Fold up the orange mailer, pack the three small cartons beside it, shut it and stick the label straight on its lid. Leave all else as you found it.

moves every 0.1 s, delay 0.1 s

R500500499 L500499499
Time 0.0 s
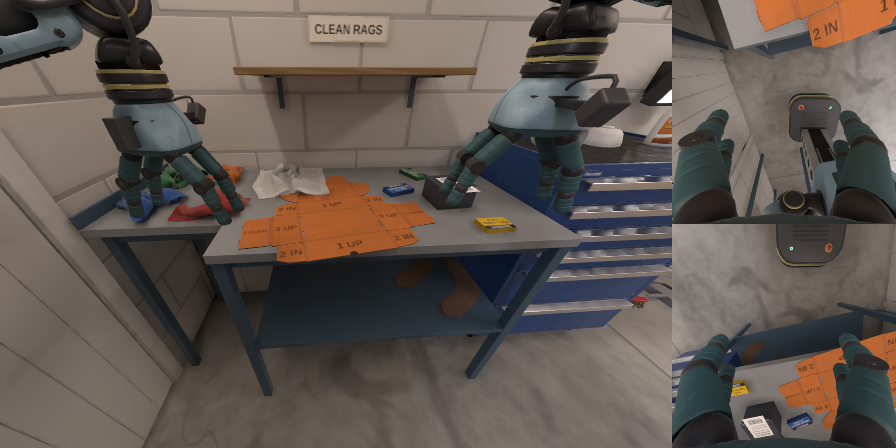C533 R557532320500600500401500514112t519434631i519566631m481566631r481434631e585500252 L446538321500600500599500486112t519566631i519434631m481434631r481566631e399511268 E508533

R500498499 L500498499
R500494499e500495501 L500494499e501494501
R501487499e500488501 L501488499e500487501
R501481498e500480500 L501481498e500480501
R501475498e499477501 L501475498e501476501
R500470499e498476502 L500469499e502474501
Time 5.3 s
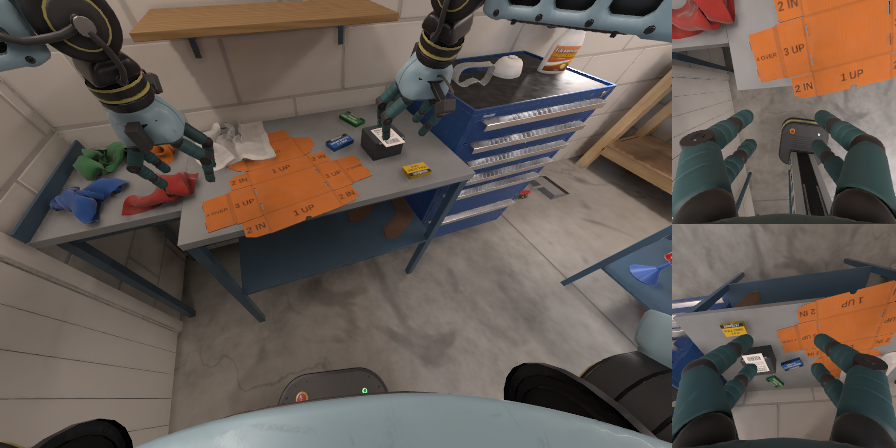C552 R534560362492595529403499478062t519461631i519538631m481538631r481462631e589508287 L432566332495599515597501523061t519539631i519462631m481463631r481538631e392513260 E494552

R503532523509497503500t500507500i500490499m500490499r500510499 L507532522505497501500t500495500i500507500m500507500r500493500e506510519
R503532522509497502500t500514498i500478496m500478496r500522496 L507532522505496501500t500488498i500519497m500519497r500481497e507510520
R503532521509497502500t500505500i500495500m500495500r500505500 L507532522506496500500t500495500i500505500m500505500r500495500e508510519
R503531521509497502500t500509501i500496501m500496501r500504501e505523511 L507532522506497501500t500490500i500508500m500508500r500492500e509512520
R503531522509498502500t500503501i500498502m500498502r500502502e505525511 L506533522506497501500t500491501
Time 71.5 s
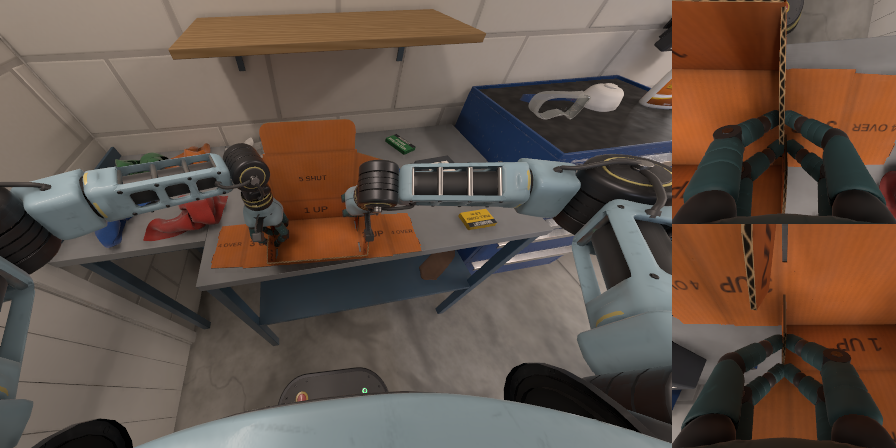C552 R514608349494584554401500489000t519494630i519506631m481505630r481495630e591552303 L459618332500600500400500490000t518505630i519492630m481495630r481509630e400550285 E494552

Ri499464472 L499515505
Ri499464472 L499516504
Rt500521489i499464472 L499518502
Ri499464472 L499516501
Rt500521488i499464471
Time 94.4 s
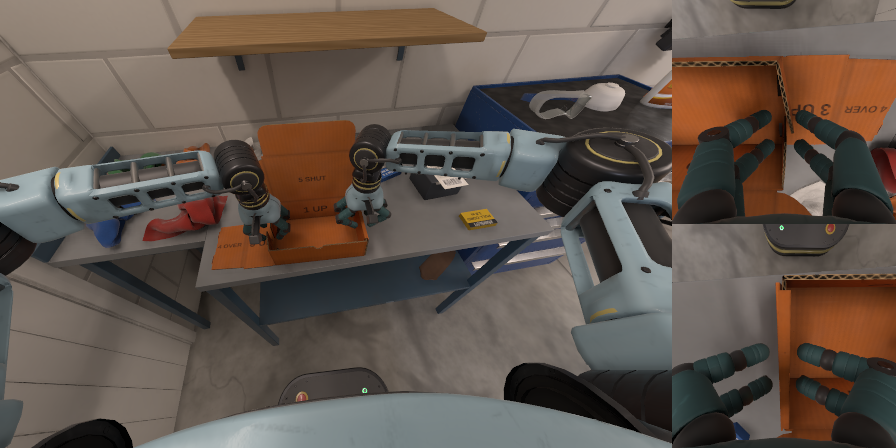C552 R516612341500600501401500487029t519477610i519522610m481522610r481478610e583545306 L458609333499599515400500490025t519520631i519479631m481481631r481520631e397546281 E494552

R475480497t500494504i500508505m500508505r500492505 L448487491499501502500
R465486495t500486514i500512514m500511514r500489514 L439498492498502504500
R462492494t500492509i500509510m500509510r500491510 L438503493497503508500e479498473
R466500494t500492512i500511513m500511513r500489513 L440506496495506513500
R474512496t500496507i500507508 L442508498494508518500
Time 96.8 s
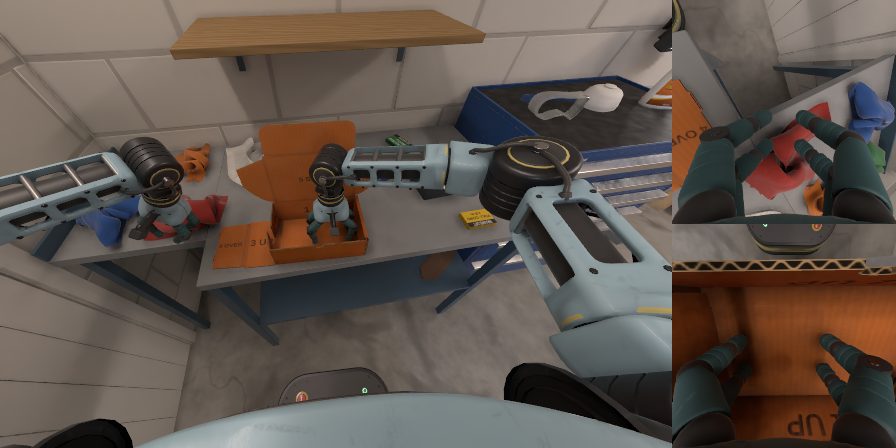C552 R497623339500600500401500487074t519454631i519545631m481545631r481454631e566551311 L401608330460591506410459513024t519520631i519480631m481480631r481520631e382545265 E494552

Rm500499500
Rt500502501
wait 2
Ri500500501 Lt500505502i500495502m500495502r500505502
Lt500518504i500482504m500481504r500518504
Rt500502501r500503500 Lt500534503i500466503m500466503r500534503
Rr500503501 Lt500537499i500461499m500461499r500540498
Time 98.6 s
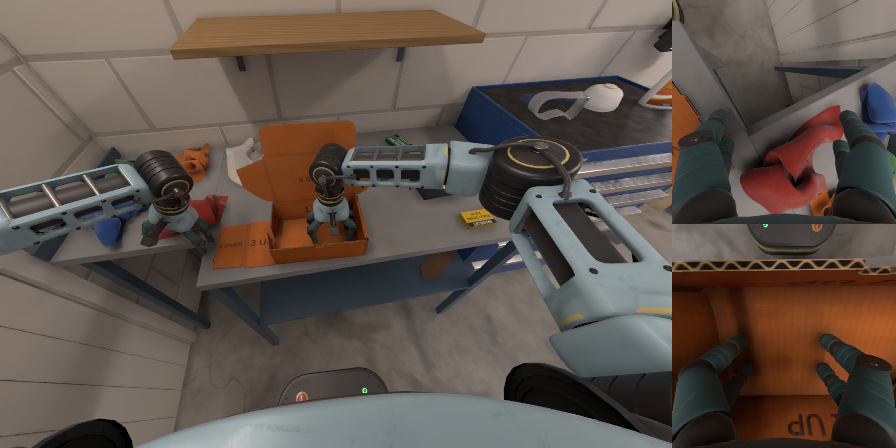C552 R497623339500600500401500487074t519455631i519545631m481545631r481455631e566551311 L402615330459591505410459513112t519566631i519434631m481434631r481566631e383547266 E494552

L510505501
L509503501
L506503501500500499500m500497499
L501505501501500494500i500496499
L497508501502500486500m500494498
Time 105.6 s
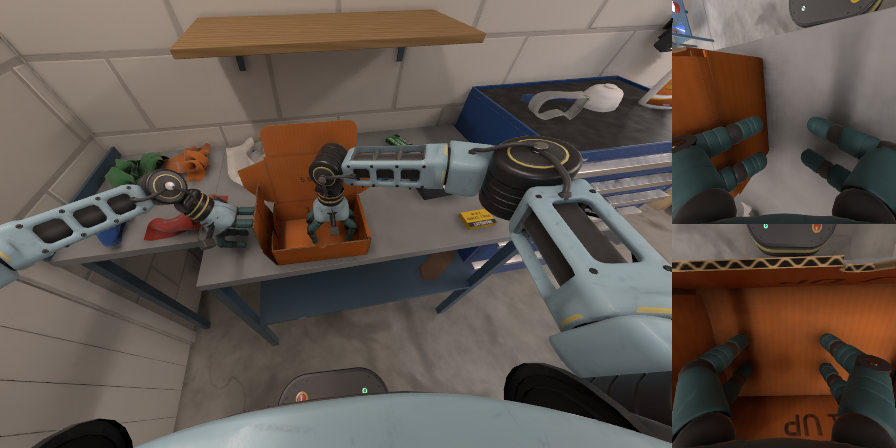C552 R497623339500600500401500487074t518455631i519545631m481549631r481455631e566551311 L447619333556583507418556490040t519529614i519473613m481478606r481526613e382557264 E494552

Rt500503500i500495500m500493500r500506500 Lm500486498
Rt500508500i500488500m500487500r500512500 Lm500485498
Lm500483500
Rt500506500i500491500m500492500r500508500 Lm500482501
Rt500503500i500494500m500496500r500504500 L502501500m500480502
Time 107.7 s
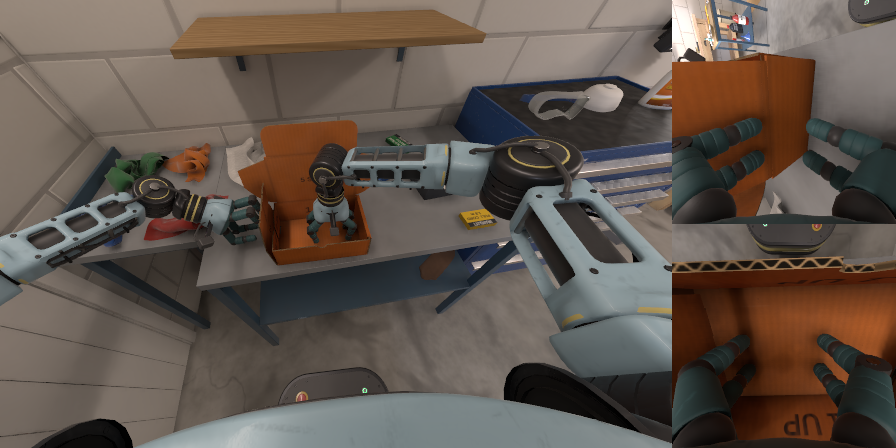C552 R497623339500600501401500487069t519457631i519542631m481542631r481459631e566551311 L456609334581557510443582493038t519527611i519473611m481473611r481527612e381562261 E494552

L522499502498500519500t500497499r500496498
L518502502497500521500t500499500i500502500m500501501r500498500
L516504502497500522500t500505504i500493505m500494506r500505504
L513505502497500523500t500507505i500490507m500490508r500508505
L510505502497500523500i500488507m500489508r500508505
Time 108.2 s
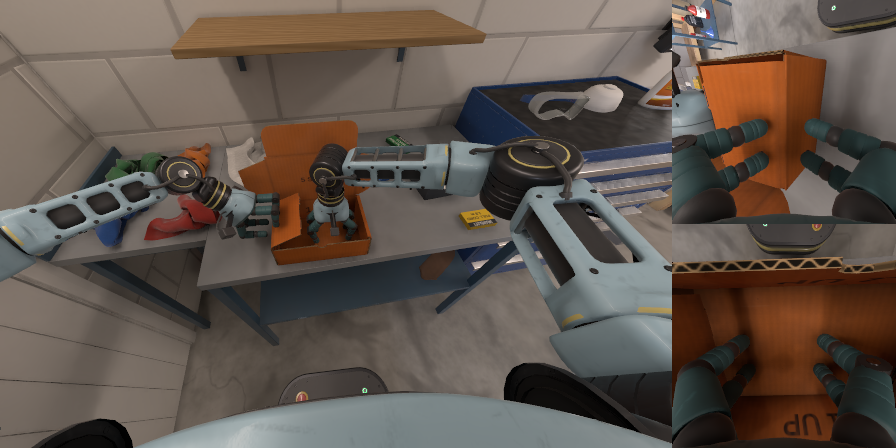C552 R497623340500600501401500487069t519457630i519542630m481542631r481459631e566551311 L463609335562578507423563490035t519527612i519476611m481476610r481526612e385555269 E494552

L506504501497500523500t500505504i500489506m500489507r500507504
L503503501497500523500t500504503m500489506r500505503
L503504501498500523500i500497502m500491504
L503506501498500523500t500502501m500494503
L502509501497500523500
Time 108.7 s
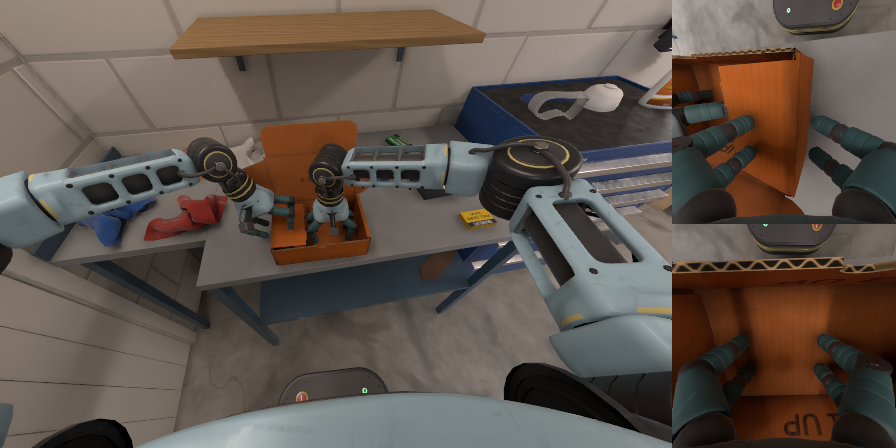C552 R497623339500600501401500487069t519457631i519543630m481542631r481459631e566551311 L464611335532595504406532488054t519534618i519465618m481462619r481534617e393547279 E494552

L499512500497500522500t500499500i500502500m500501501r500498500
L495515500498500520500t500496499i500506499m500508499r500494499
L492518499499500516500t500495499i500507499m500510498r500493499
L492518499499500511500
L494517499499500507500t500498499i500504499m500506498r500497498
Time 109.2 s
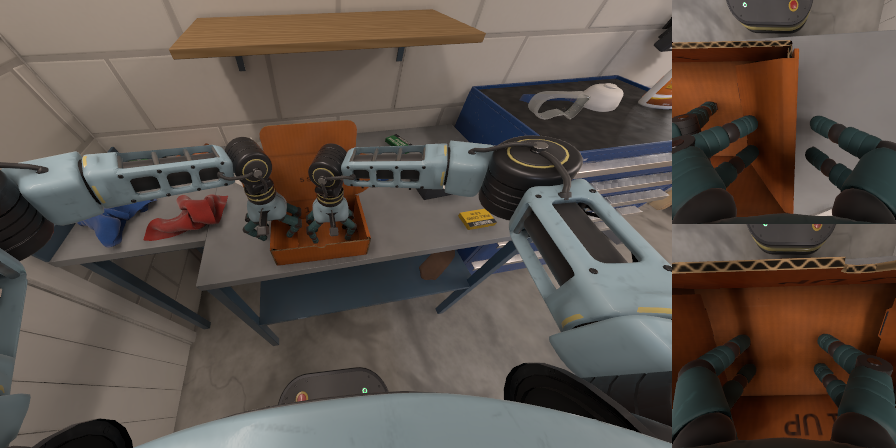C552 R496623339500600501401500487069t519458630i519543630m481542631r481460631e565551311 L461617335502600500401502488046t519531617i519469617m481467619r481529617e403544287 E494552

L498513500499500504500t500498499i500503499m500503498r500498498
L501510501500500503500t500499498m500502498
L501507501t500499498i500503498m500502498r500498498
L500505500500500502500t500498498i500504498m500503498r500498498
L499504500t500497498i500504498m500503498r500497498
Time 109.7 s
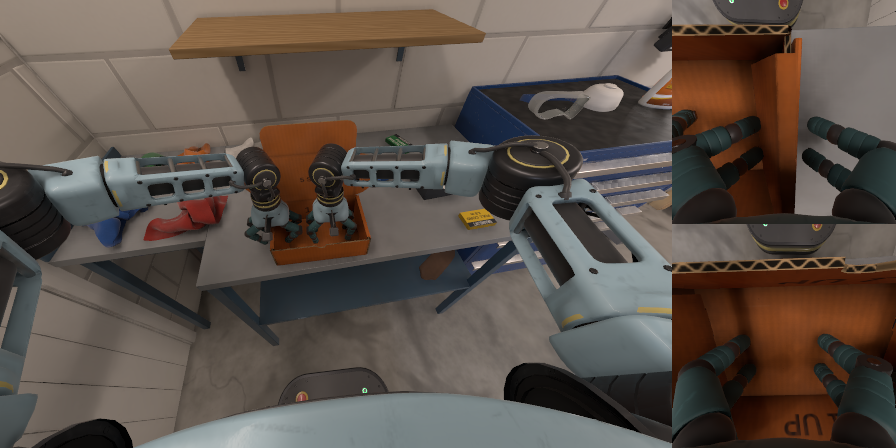C552 R496623339500600501401500487069t519458630i519543630m481542631r481460631e565551311 L461622335496600499401496488041t519529615i519472615m481471616r481526614e406545289 E494552

L498503500t500496498i500505498m500504498r500496498e502497501
L496503500500500501500t500496498i500506497m500505497r500496497
Lt500497498i500507497m500506497r500496497
L496502500i500507497r500496498
Lt500498499i500508497m500506498
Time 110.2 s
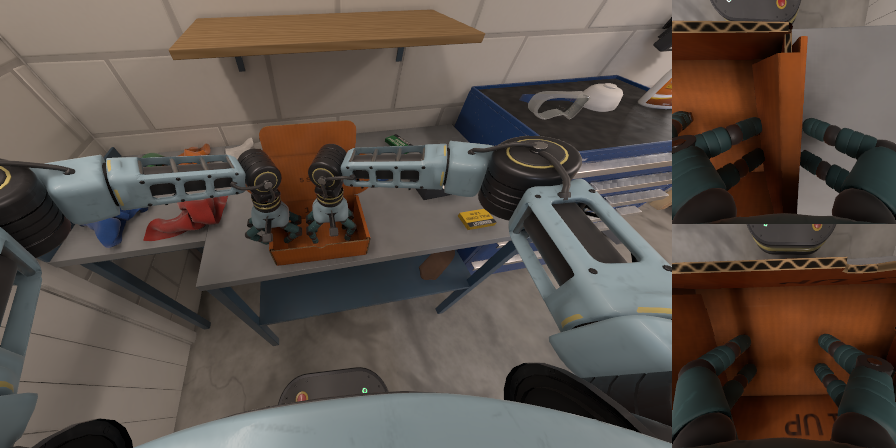C552 R496623339500600501401500487069t519458630i519543630m481543631r481460631e565551311 L460623335495600499401495488034t519524612i519474613m481474614r481521611e407545289 E494552

Li500508497m500507497r500497499
Lt500498499i500509496m500508497
Li500510496r500497498
Lt500498499i500510496m500509496
Li500511495m500510496r500497498
Lt500498499
Li500511495m500510495r500498499
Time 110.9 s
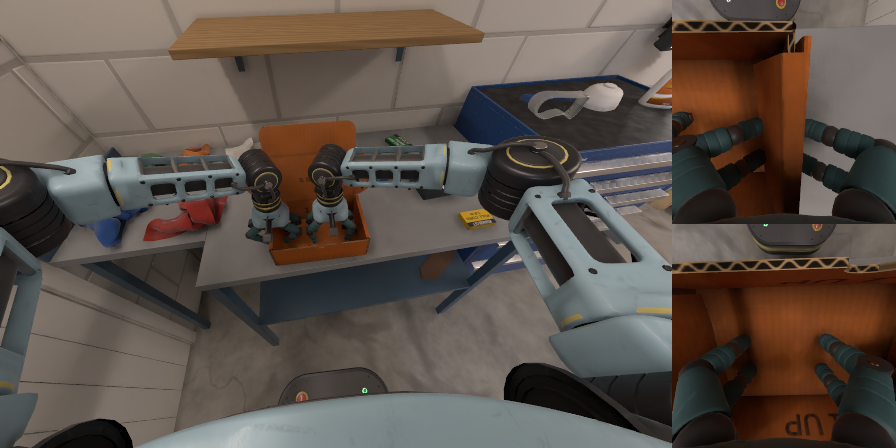C552 R496623339500600501401500487069t519458630i519544630m481543631r481461631e565551311 L460623335495600499401495488029t519520610i519476612m481475613r481516608e407545289 E494552

Lt500498499i500512495m500511495r500498499
L495501499i500512494m500511495r500498499
Li500512494m500511495r500497499
Lt500499499i500511494r500496498
Lt500498499i500511494m500510494r500495497
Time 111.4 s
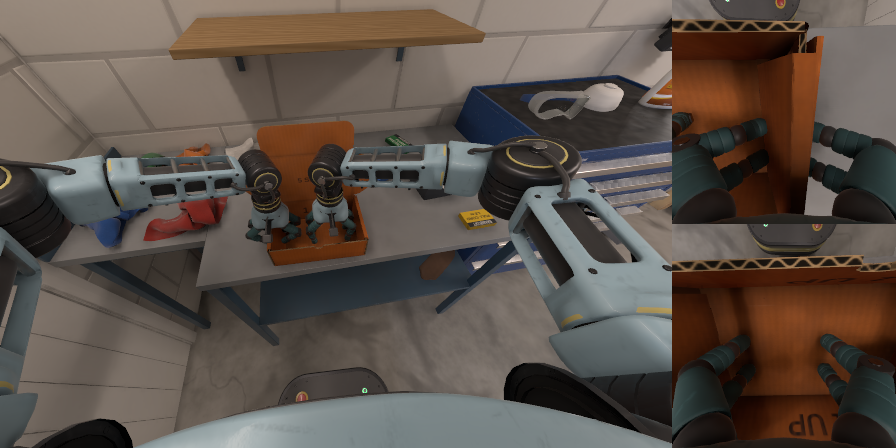C552 R496623339500600501401500487072t519457630i519546630m481547631r481458631e565551311 L460623335495600499401494488023t519518609i519479611m481479613r481516608e407545289 E494552

Li500511494m500510494r500494497
Lt500488493i500519486m500518484r500485490
Lt500488492i500518485m500518484r500485489
Li500516486m500515486r500485489
L502498500500501500500t500492496i500511493m500509495r500486491
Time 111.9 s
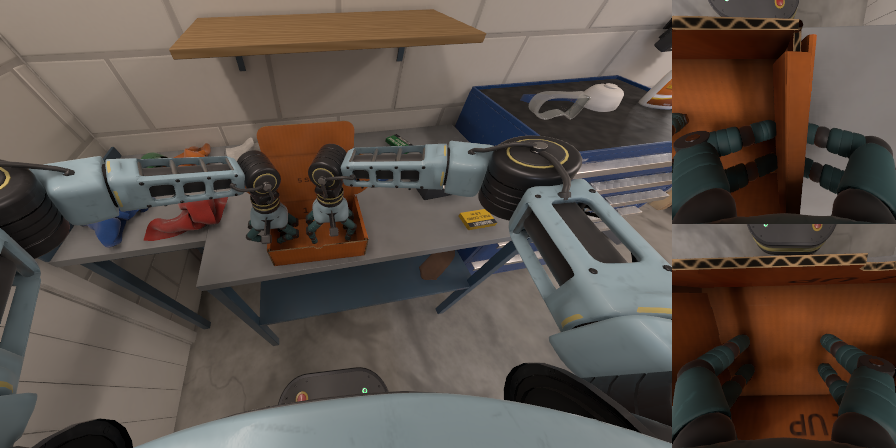C552 R497623339500600500401500487073t519457630i519546630m481547631r481457631e566551311 L459624335494600499401494487004t519511605i519490605m481491605r481511605e407545289 E494552

Lt500492495m500509495r500486490
Li500512493m500510495r500485489
Lt500492494i500513491m500511493r500485488
Li500513490r500485487
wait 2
L502502500t500495496i500508494m500507496r500490492
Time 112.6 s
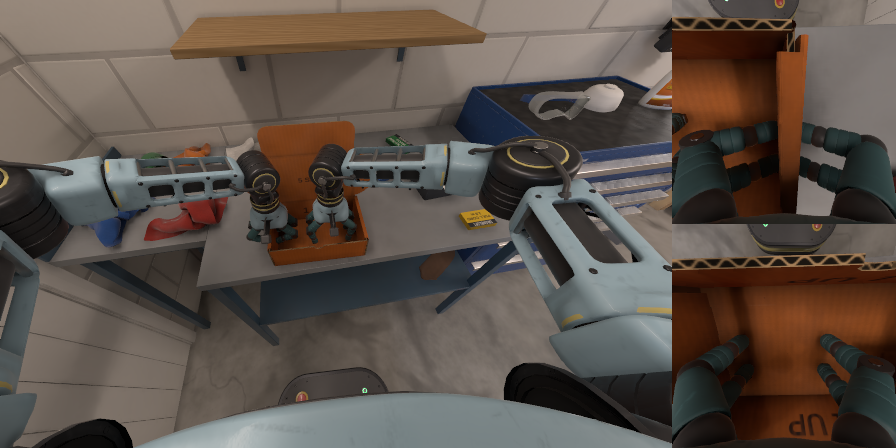C552 R497623339500600500401500487073t519456630i519545630m481546631r481457631e566551311 L459623335495600499401495488003t519510606i519490606m481491606r481510606e407545289 E494552

L502505500t500499499i500501499m500501499r500498499
L502509500499500501500t500501500i500499500m500499500r500501500
L502513500
L502516500499501502500
L501515501
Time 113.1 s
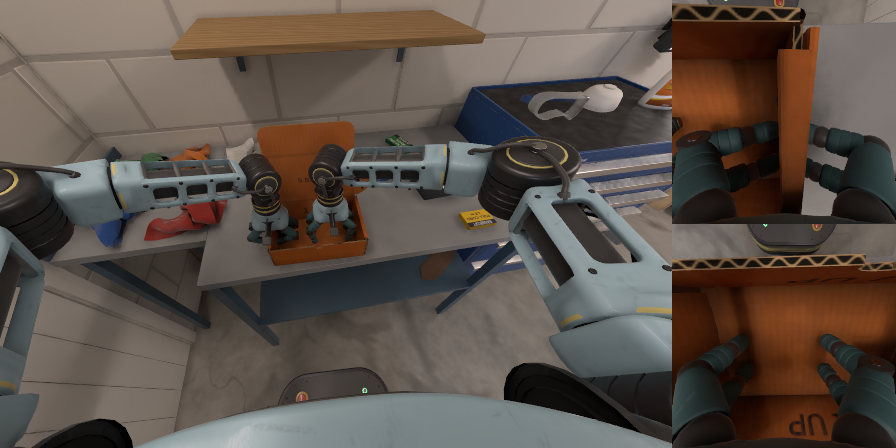C552 R496623339500600501401500487073t519456630i519545630m481547631r481457631e566551311 L459626335494600499401494488006t519512606i519489606m481490606r481512607e407546290 E494552

hold
L501508500
Lt500499500r500498500
hold
hold
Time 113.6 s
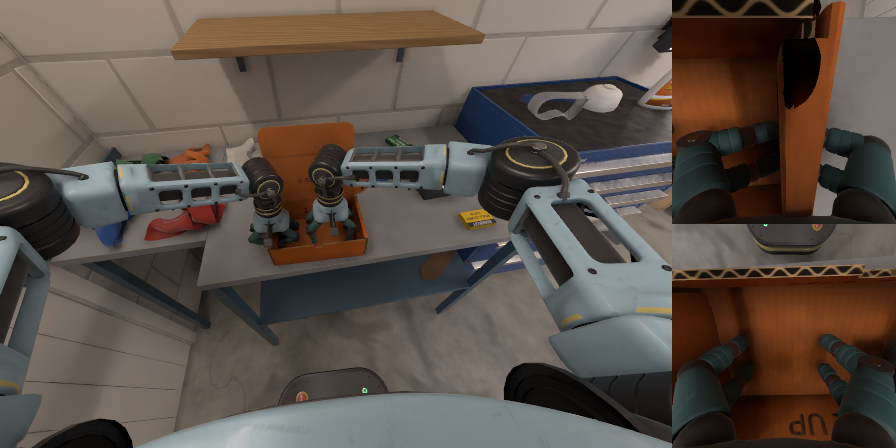C552 R496623340500600501401500487073t519457630i519545630m481547631r481457631e565551311 L459628335493600499401493488007t519512606i519489606m481490606r481512607e408547291 E494552

Lr500497499
Lt500498499
L501506500t500503500i500495501m500495501r500502500
L501502499500499497500t500509501i500489502m500489502r500508501
L501495499500499495500t500508502i500491502m500491502r500507501
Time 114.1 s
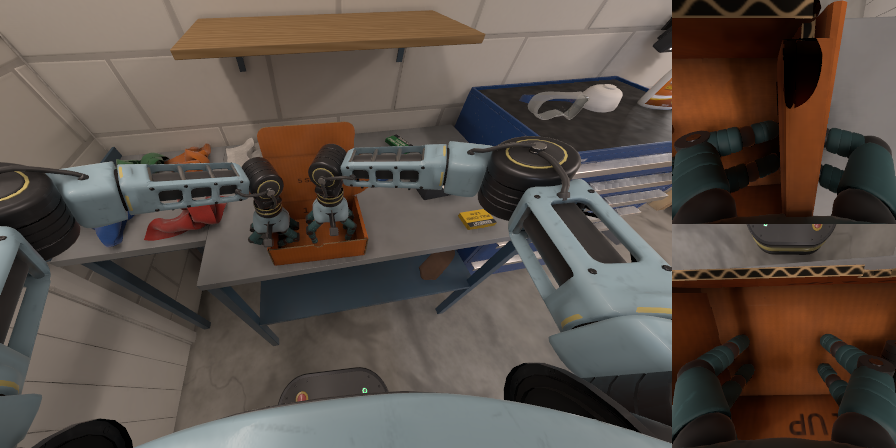C552 R496623340500600501401500487073t519457630i519545630m481547631r481457631e565551311 L459627335493600499401493488010t519513606i519487607m481488606r481513607e408547290 E494552

L501485499500499494500t500511502i500489502m500489502r500512502
L500475499t500506501i500495501m500494501r500507501
L500467499t500507504i500493504m500493504r500508504
L500463500t500503502i500497502m500496502r500503502
L500462501500500500500t500507506i500492506m500492506r500508506
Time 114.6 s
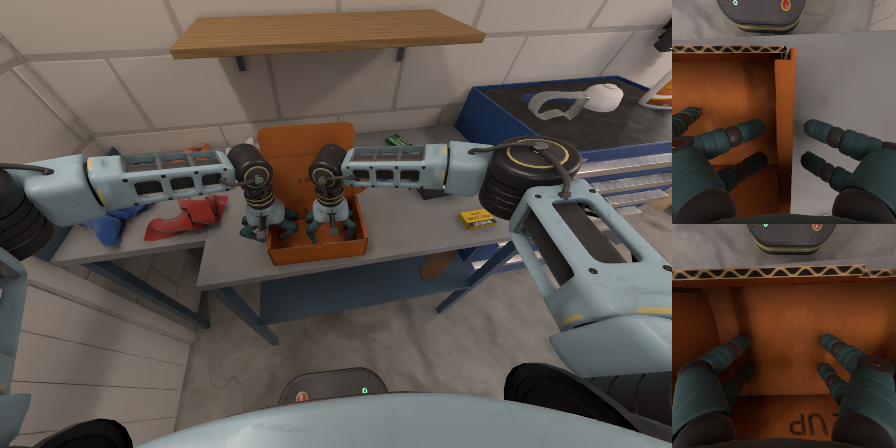C552 R497623339500600501401500487073t519457630i519546630m481547631r481457631e566551311 L459618334499600500401499487035t519526610i519475610m481475610r481525610e404544287 E494552

L497463501t500503503i500497503m500497503r500503503
L484469503500500497500t500511509i500488509m500489509r500511509
L469478504500500493500t500507505i500492506m500492506r500507506
L456485505501500491500t500509512i500489513m500489513r500511513
L449489506501500490500t500505506i500494507m500494507r500506507
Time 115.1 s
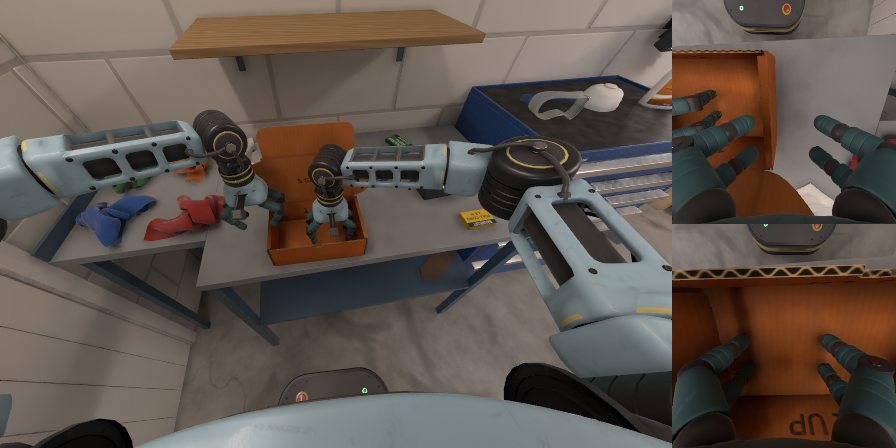C552 R496623339500600501401500487073t519457630i519546630m481547631r481457631e565551311 L452604335505600500401505487057t519537619i519464619m481464619r481536619e398539282 E494552

L446490507501500490500t500505510i500494510m500494510r500506510
L446491509501500490500t500504506i500495507m500495507r500505507
L456492522499500493500t500505505i500496505m500495505r500505505
L468495538496501496500e516501519
L480497552493501498500e538500541
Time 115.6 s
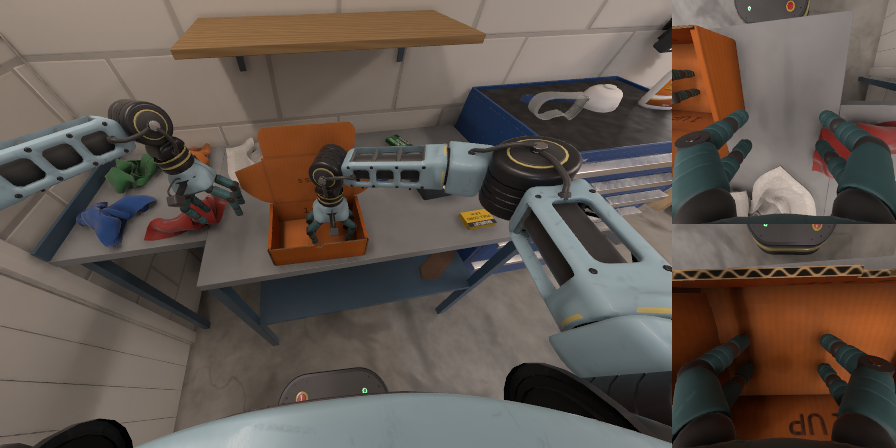C552 R497623340500600501401500487073t519456630i519545630m481547631r481457631e566551311 L429599341520598501403520487074t519545631i519455631m481455631r481545631e387542271 E494552

L488499557492501499500
L496499542495501500500
L501500522
L511500508
L521501504
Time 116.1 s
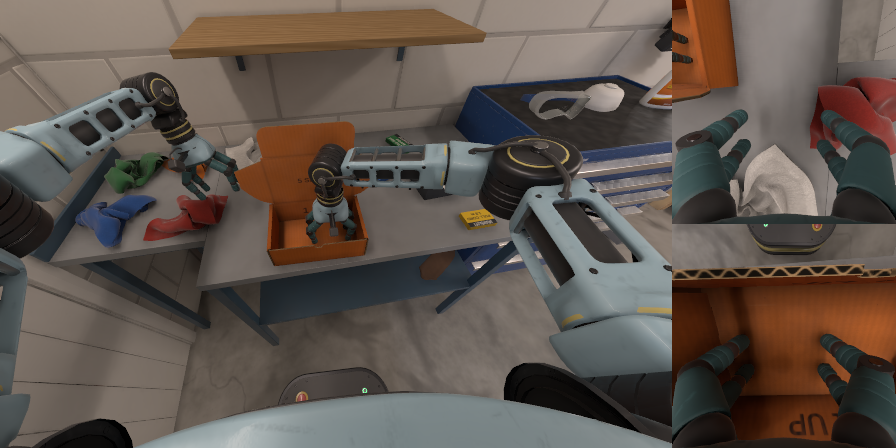C552 R496623339500600501401500487073t519457630i519545630m481547631r481457631e566551311 L424598358522597492403521487076t519546631i519454631m481454631r481546631e404543287 E494552

L530501504
L532500504
L525500503
hold
L506500493
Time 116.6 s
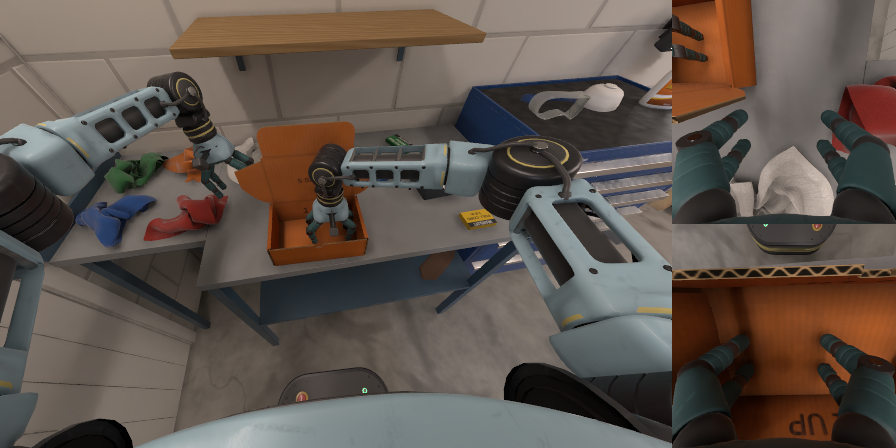C552 R496623339500600501401500487073t519456630i519545630m481547631r481457631e566551311 L435599360521597492403520487076t519546631i519454631m481454631r481546631e408543290 E494552

L505500484
L506500477
L508500474
L510500474501500500500
L512500475503499500500i500499500
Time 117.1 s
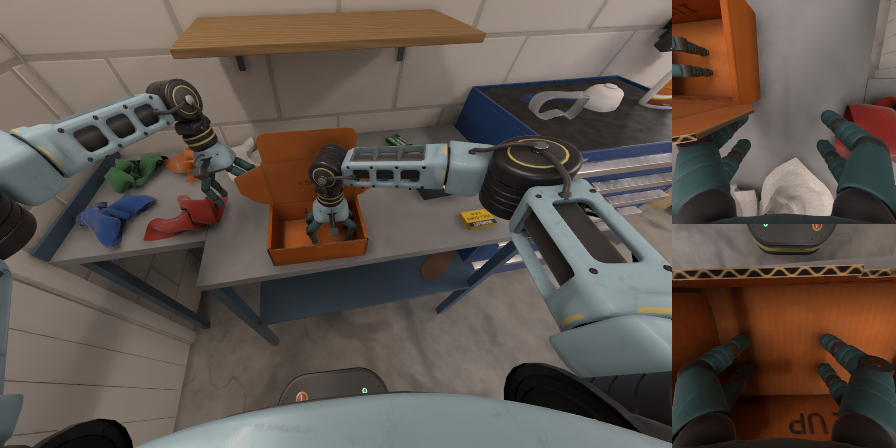C552 R497623339500600500401500487073t519456630i519545630m481547631r481457631e566551311 L438599352521598493403520487075t519546631i519455631m481454631r481546631e401542285 E494552

L514500475505499501500
L515501475507499501500
L516502475508499501500i500497499
L516502476508499501500i500496499
L519501480509499501500i500495499
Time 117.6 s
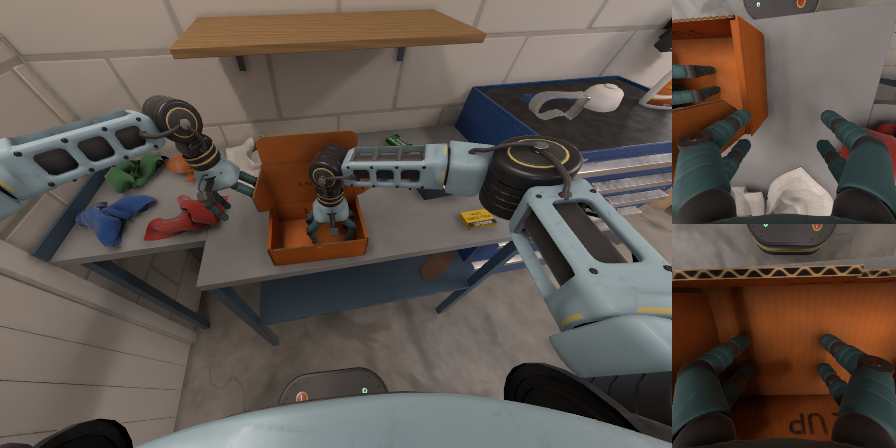C552 R497623339500600501401500487073t519456630i519545630m481547631r481457631e566551311 L444599341519598504403520487074t519546631i519456631m481454631r481546631e392540277 E494552

L523501486510498501500
L526502494511498501500i500497500
L527502501512498501500i500500501e505493504
L525502508511498501500e508494508
L522502512509498501500i500502500m500495500
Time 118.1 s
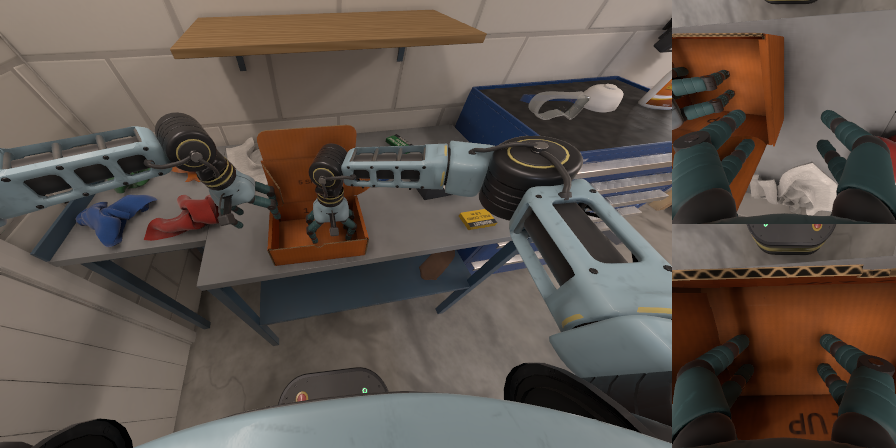C552 R497623339500600501401500487073t519456630i519545630m481546631r481457631e566551311 L454600337517596521403520487078t519546631i519452631m481458631r481546631e389539274 E494552

L514501510506499501500m500494500
Li500501500
L497500496500500500500m500493500
L489500488498500500500
L480499485493501499500m500494499
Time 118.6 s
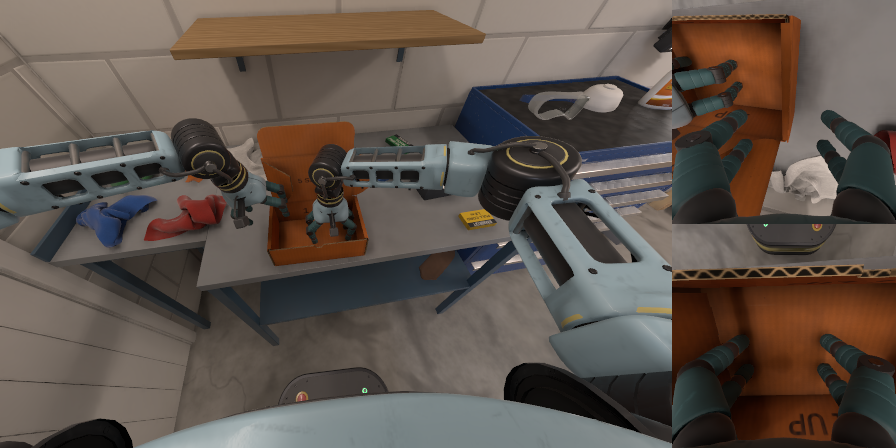C552 R496623339500600501401500487073t519456630i519545630m481547631r481457631e566551311 L457600339516595528403520487076t519546631i519454631m481454631r481546631e391538276 E494552

L473498485488503499500
L470496481487503499500m500498499
L470494476489502499500
L478495479493501499500m500502500
Lm500503501
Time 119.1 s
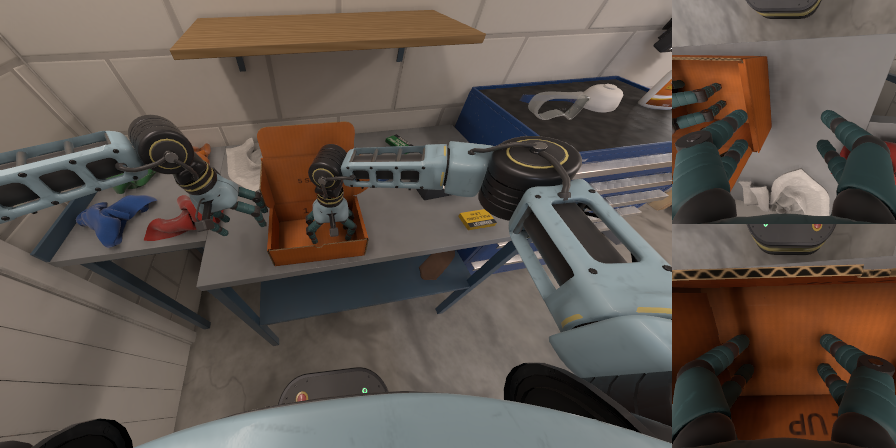C552 R497623339500600501401500487073t519456630i519545630m481547631r481457631e566551311 L445599330519597513403520487076t519546631i519454631m481450630r481546631e385540268 E494552

Lm500503501
L501499500
hold
Lm500501500
hold
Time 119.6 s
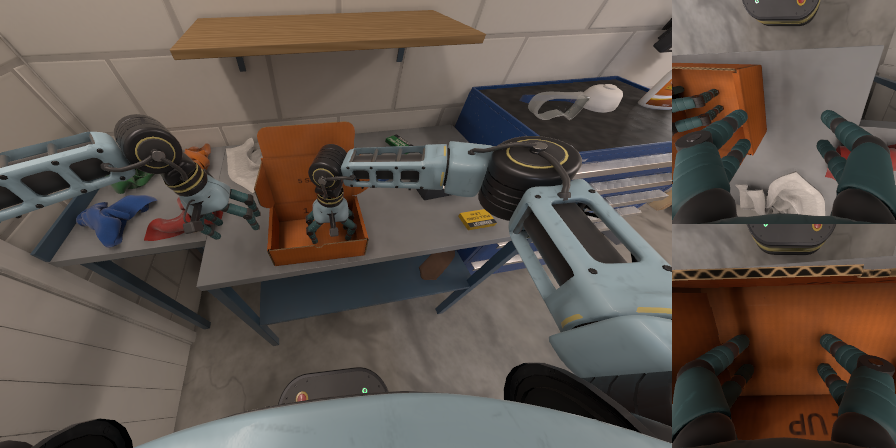C552 R497623339500600501401500487073t519456630i519545630m481547631r481457631e566551311 L443598328519598511403521487076t519546631i519454631m481454631r481546631e383540265 E494552

R503501499t500499501i500499501
R504479498
R506456496
R510438492m500498500r500499500e515468496
R520440488 L508497496499500503500t500499500i500503500m500502500r500497500
R535452490 L525494494496501509500t500495500i500509500m500509500r500491500
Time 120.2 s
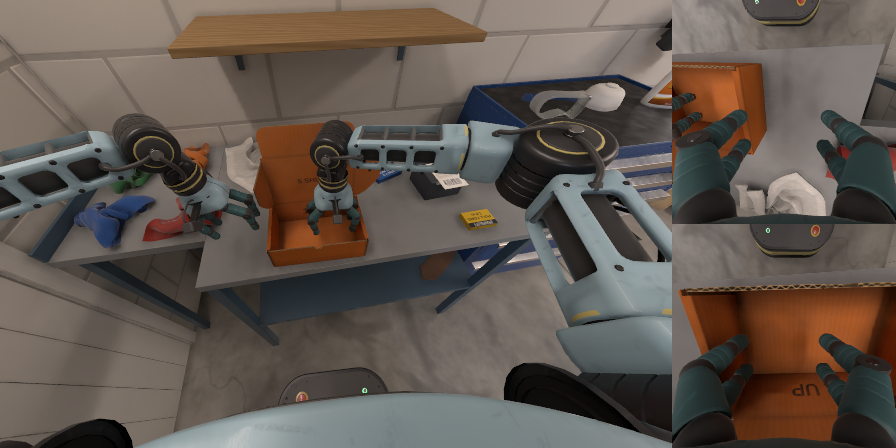C552 R499608337500600501401500487073t519455631i519544631m481545631r481456631e569545309 L443598327519598511403520487076t519546631i519454631m481454631r481546631e383540263 E494552

R550467495t500501500 L543493495493501514500t500499500i500502500m500502500r500497500e537479542
R562481501 L555494498492500515500i500498500m500499500r500501500
R566491507499500501500 L558497503493500512500i500496500r500504500
R565496514499500504500 L557502510
R561500524498500507500t500499500m500501500 L552511516
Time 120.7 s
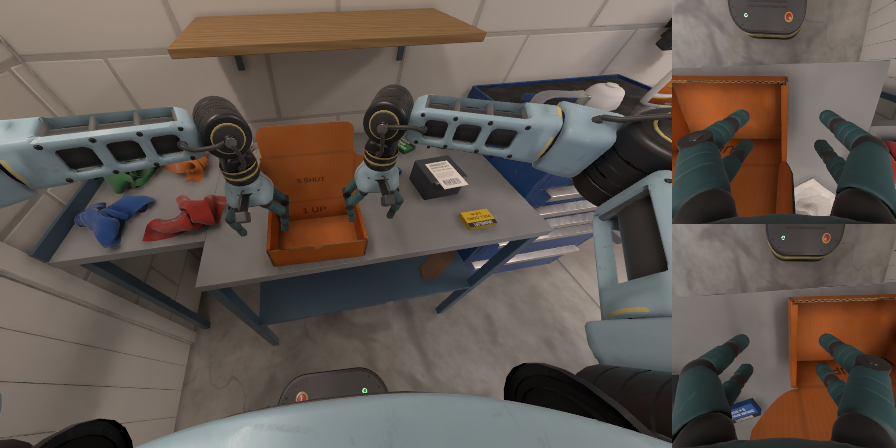C552 R522596337498600501401498488072t519456631i519544631m481544631r481456631e588539302 L462596327500600500401500486073t519545631i519456631m481456631r481544631e398533280 E494552

R556504534498499512500 L542524519
R546507544497499513500t500498500i500501500r500498500 L529535519
R530507554496499511500m500501500 L515543515
R514505559494498506500i500502500m500501500 L505544510
R502502557494498502500 L499539505
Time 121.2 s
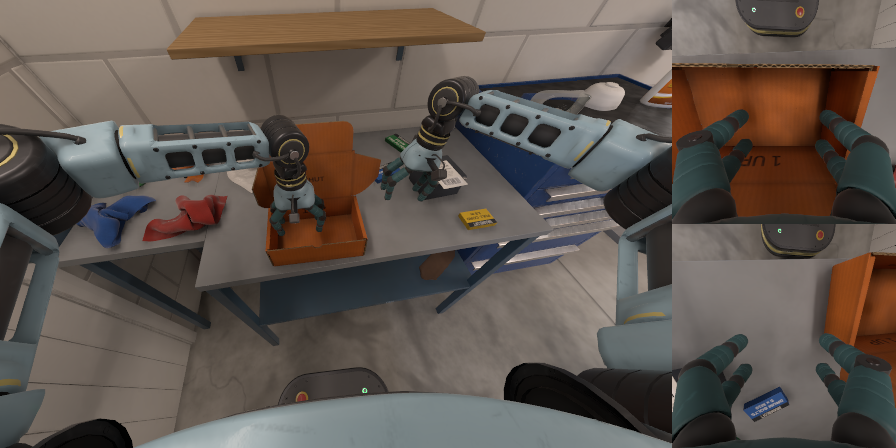C552 R543598356481598494403480487074t519454631i519545631m481545631r481455631e599544296 L477609335499600499401499487074t519545631i519455631m481455631r481545631e415538292 E494552

R495499553494498499500i500501500m500501500 L497533502
R494498537 L498526499
R495498518499500499500 L499520498
L500515498
L500512498
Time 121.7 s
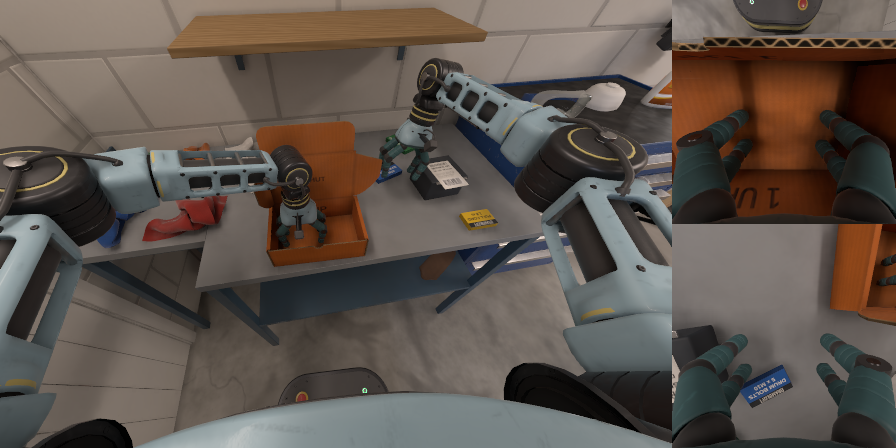C552 R543598374480597486403478486076t519454631i519546631m481546631r481454631e577546307 L478622336500600500401500487074t519545631i519455631m481456631r481545631e418545293 E494552

L500512499
Lt500499500
Lm500498500
Li500498500r500499500
Lt500498500m500497500
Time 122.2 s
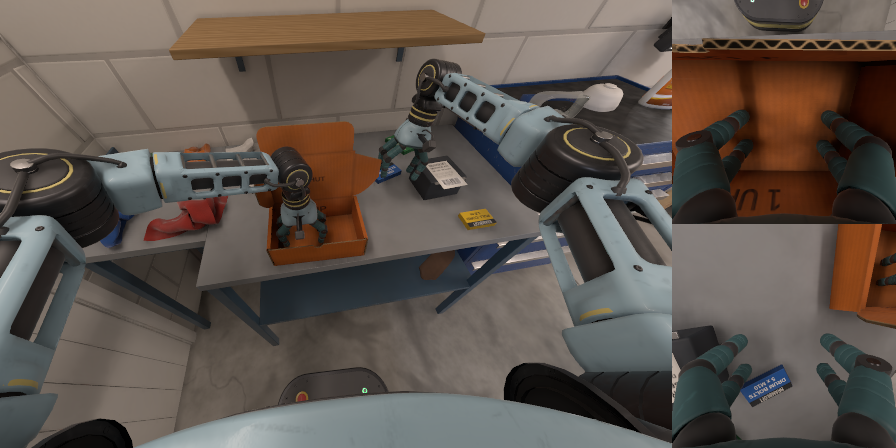C552 R542598375481597487403479486076t519454631i519546631m481546631r481454631e575546309 L478623337500600500401500487074t519546631i519456631m481456631r481546631e418546295 E494552

hold
Lt500498501i500498501r500498501
R499500500 Lm500497501
R492500499 Lt500497501i500498501
R481501498 Li500497501m500496501
R472501497
R469501497
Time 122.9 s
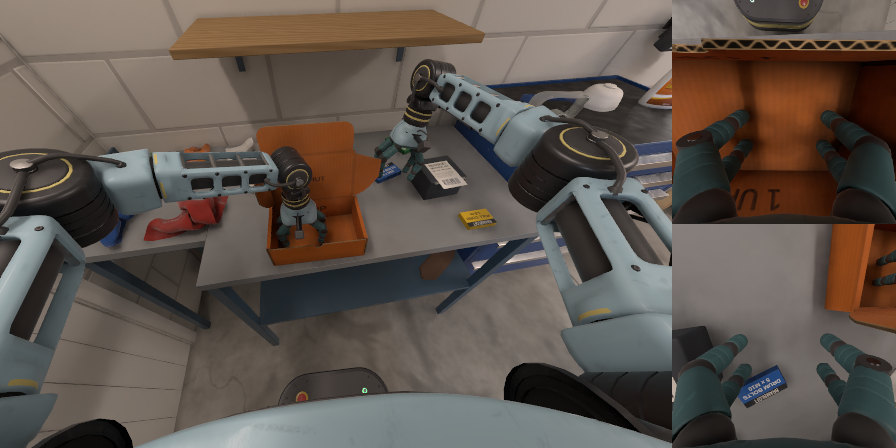C552 R538598374481597487403479486076t519454631i519546631m481546631r481454631e574546309 L478623337500600500401500487074t519546631i519456631m481456631r481545631e418546295 E494552

R477500497 Lm500496500
R488500498 Lm500496500
R497500493
R500501485 Lm500496500
R501501478 Li500497500
